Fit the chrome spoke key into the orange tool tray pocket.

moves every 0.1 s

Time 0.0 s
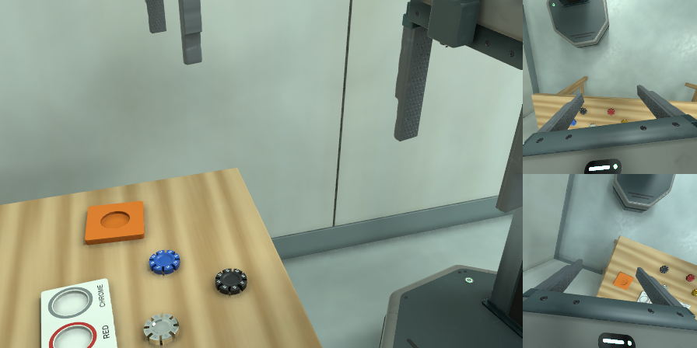C533 R464579453500600500547500412128e486522535 L541577368500600500547500412128e611521320

R501499501500500500496 L501499501
R501500495
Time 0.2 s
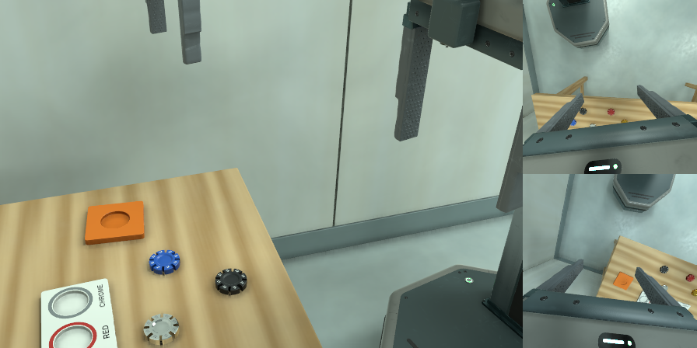C533 R464579453500600500547500412124e486522535 L541577368500600500547500412128e611521320

R501503487499500501490
R502507471498500503500
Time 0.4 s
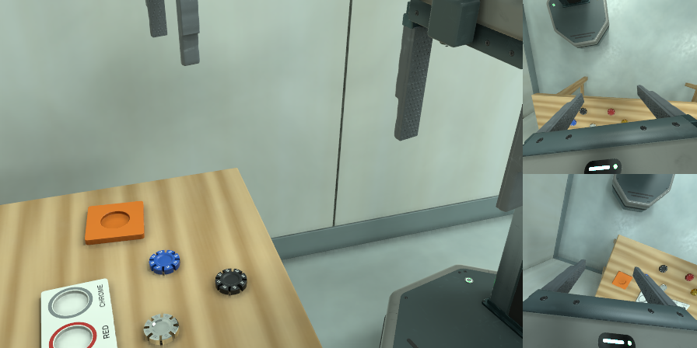C533 R464579451500600500547500412114e486522533 L541577368500600500547500412128e611521320

R502511456498500505489
R502515443497500506500 L501499500
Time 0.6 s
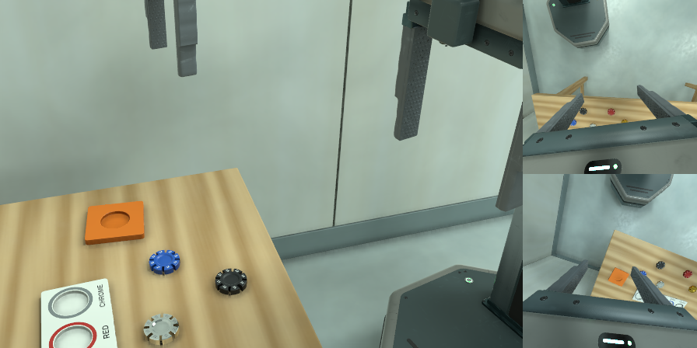C533 R464581443497600498547500412103e485523528 L541577368500600500547500412128e611521320

R502517436497500506489
R502519433496500506500
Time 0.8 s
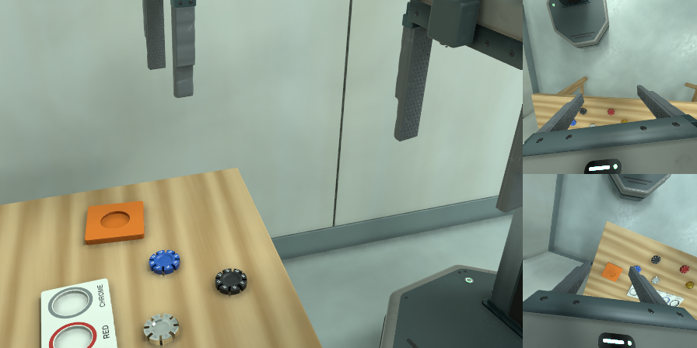C533 R464585432494600497547500412092e485524520 L541577368500600500547500412128e611520320

R503520432496500507489
R503521432496500507500
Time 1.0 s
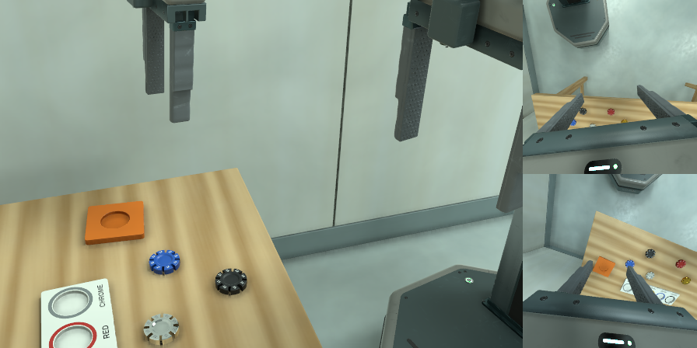C533 R464588420490599495547500412081e486526510 L541577368500600500547500412128e611520320

R502521432496500507489
R502523433496500507500
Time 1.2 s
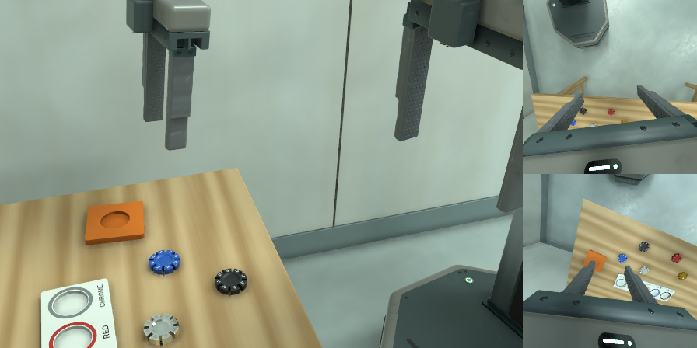C533 R465592408487599493547500412070e488528500 L541577368500600500547500412128e611520320

R502524434496500507489
R502526435495500508500
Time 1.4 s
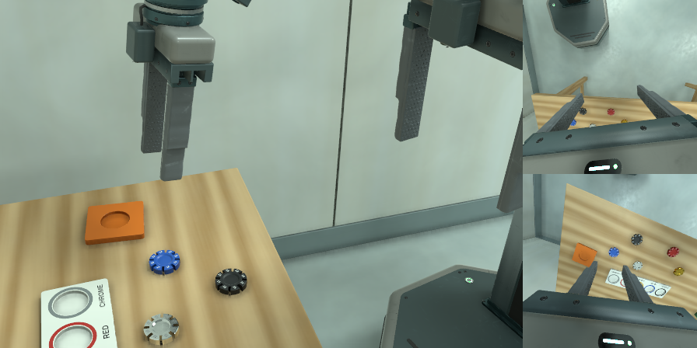C533 R465596397483598492547500412059e491530489 L541577368500600500547500412128e611520320

R501528436495500508500
R501532438496500508500
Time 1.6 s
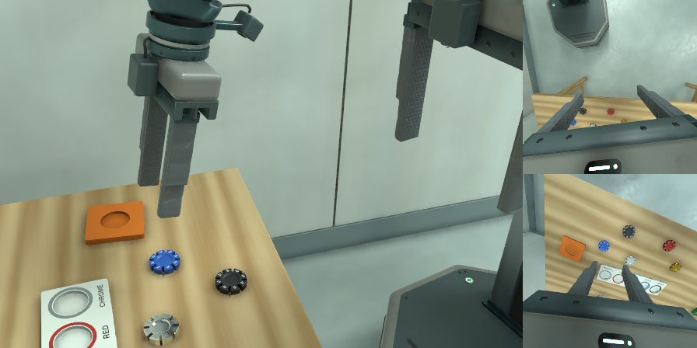C533 R465602386479597489547500412059e494533480 L541577368500600500547500412128e611520320

R501535440496500507500
R501538448496499507500
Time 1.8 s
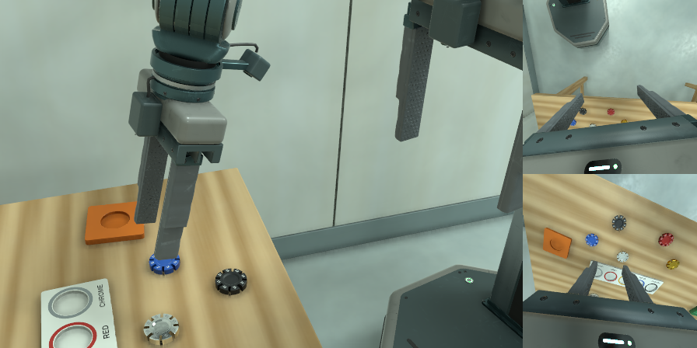C533 R465608375476596488547500412059e499537469 L541577367500600500547500412128e611520320

R501539459496499506500
R500534473496500506500
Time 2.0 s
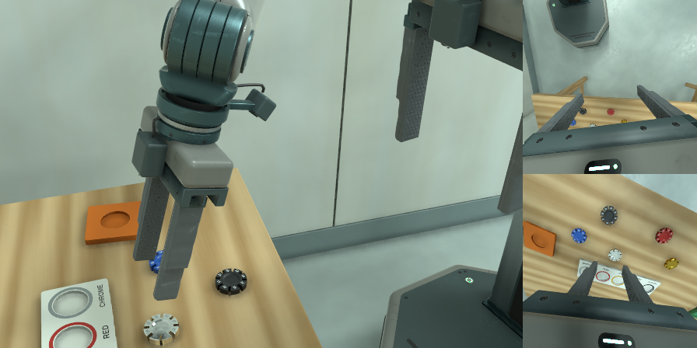C533 R466615368473595486547500412059e504542462 L541577367500600500547500412128e611520320

R499527485
R499517494498500503500
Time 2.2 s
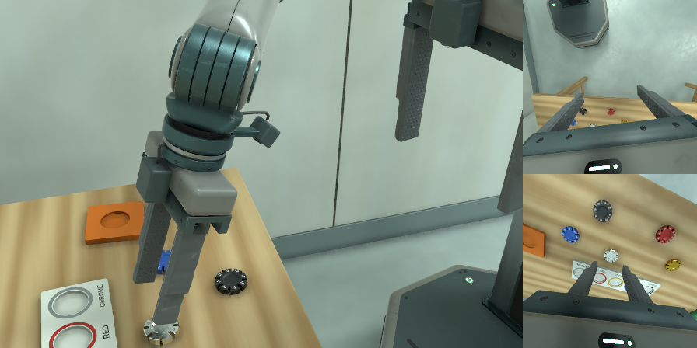C533 R465619366471594485547500412059e507545459 L541577368500600500547500412128e611520321

hold
hold
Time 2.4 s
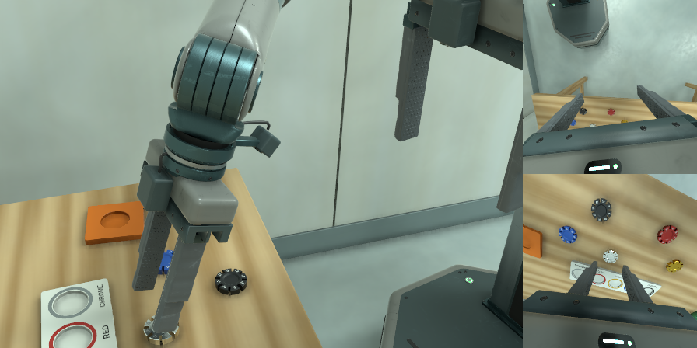C533 R465621365470594484547500412059e507547458 L541577368500600500547500412128e611520321

hold
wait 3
R501498503
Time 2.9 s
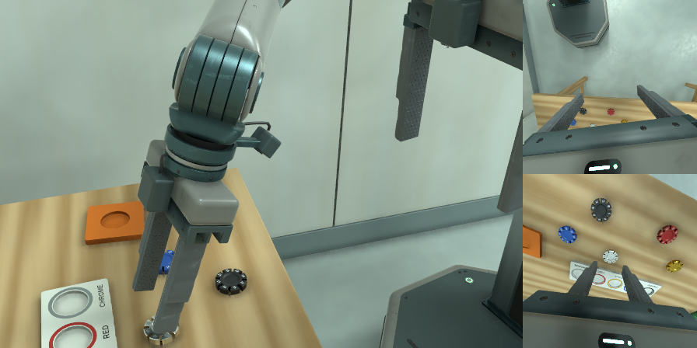C533 R465621365470594484547500412059e507547458 L541577368500600500547500412128e611520320

hold
R501498503
